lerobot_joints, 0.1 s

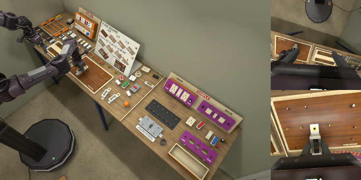R joints 90 29 -111 69 -70 7 144, 573 -203 71, 0 0 -100, -21 -98 0, 31. L joints 153 -3 -136 101 -29 53 -162, 444 -18 330, 0 0 -100, 0 100 0, 110. Torso joints 809. Base. Camera -35 -1055 1270, 46 26 -85, 50 -87 0
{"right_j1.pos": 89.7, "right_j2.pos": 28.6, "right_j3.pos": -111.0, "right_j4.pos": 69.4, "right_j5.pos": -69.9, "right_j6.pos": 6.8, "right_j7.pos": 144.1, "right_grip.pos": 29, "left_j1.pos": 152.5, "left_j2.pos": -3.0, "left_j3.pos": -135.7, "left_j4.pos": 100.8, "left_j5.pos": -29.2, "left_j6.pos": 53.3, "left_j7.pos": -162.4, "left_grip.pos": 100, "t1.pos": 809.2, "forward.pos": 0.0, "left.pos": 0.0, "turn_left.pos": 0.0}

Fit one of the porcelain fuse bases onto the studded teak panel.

{"right_j1.pos": 89.2, "right_j2.pos": 28.6, "right_j3.pos": -111.0, "right_j4.pos": 69.4, "right_j5.pos": -69.3, "right_j6.pos": 6.5, "right_j7.pos": 144.0, "right_grip.pos": 0, "left_j1.pos": 152.6, "left_j2.pos": -2.9, "left_j3.pos": -135.7, "left_j4.pos": 100.9, "left_j5.pos": -29.2, "left_j6.pos": 53.3, "left_j7.pos": -162.4, "left_grip.pos": 100, "t1.pos": 809.3, "forward.pos": 0.0, "left.pos": 0.0, "turn_left.pos": 0.0}
